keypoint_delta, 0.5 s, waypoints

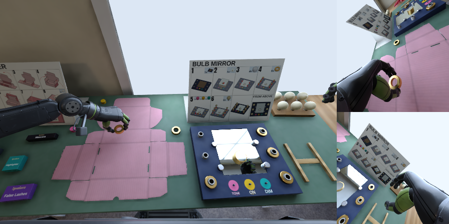R 482 305 260, -1 100 -1, -19 1 98, 45, tips 15 17 124, 24 77 125, 6 77 125, -10 40 66, -21 39 59. L -219 539 333, -1 100 1, -91 0 -40, 37, tips 15 -19 124, 23 -71 125, 6 -72 126, -10 -43 56, -22 -42 50. Base. Head 0 52. Camera 609, 0 78 62, 100 0 0

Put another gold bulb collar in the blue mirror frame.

R501501500t500500500i500500500m500500500r500500500l500500500 L692482443512501511490501487t501485497i499507499m500507498r500501500l501500500 B500500500
